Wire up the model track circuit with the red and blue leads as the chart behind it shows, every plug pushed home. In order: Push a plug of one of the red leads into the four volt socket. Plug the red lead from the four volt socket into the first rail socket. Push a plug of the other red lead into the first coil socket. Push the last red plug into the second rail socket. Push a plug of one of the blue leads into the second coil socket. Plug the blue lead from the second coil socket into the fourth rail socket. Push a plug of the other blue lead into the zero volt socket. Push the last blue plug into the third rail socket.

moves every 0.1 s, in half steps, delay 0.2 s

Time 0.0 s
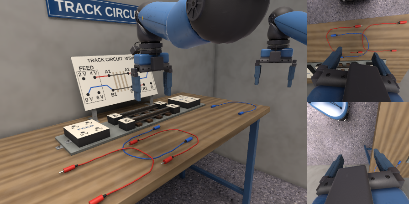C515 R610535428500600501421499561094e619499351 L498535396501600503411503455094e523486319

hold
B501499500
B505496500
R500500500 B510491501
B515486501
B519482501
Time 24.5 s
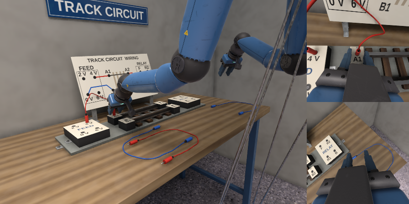C515 R598536527487577562598502518039e622512414 L450566469460567562584501554038e524509371

R418520423486502524500 L518430433497488496500
R411522420481502529500 L509440411497482496500
R407522418478502531500 L504456397496478496500
R406522415473502531500 L502466389494476495500
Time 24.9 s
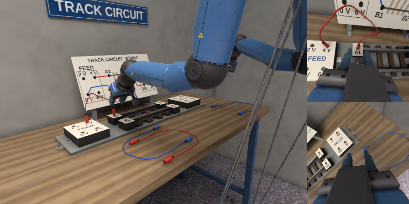C515 R582540512475579556597519516039e628510407 L454552456457569559581499559038e533512360

R407520418469504531500 L500472388496474496500
R407520418464506531500 L498474387496472496500
R407520418461508530500 L498474387494472495500
R408520416458508526500 L500474388496472496500
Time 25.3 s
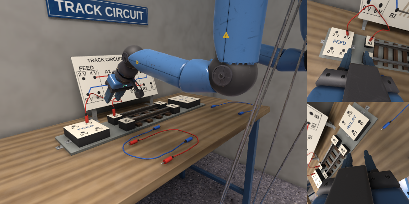C515 R561545493458581540590543506039e634510407 L455544432450572548568499573038e544512349

R407520418455508522500 L499476390496474496500
R407520418451508518500 L500476397496478496500
R407518418449510513500 L499480417497484496500
R409518419449510508500 L499488439498488499500
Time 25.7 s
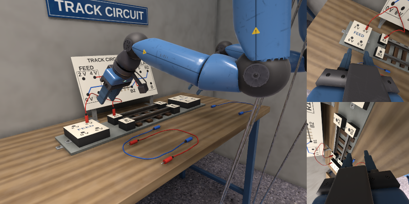C515 R541550475445582517580557483039e632511414 L455538407445576535553499585038e554511343

R408518420451510504500 L498494468
R408518420451512500500
R406518420451512496500
R406520420454510493500
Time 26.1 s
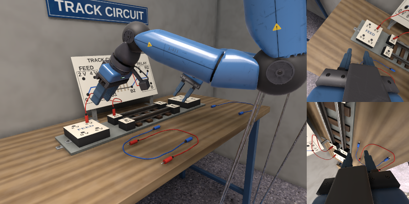C515 R520554457442581491575549456039e622513423 L455535396443576531547499588038e557510343

R408520420458510490500
R408520420459510488500
R409522423464510487500
R413526428470508485500
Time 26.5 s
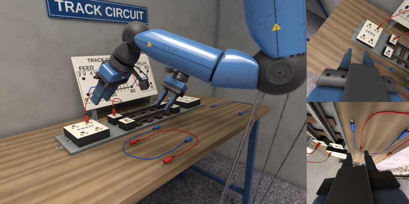C515 R500559439445578469573526436039e605511430 L455535396443576530546500589038e557511343

R429532440477506488500
R448536456484506492500
R471532477489504495500
R489524495495502497500
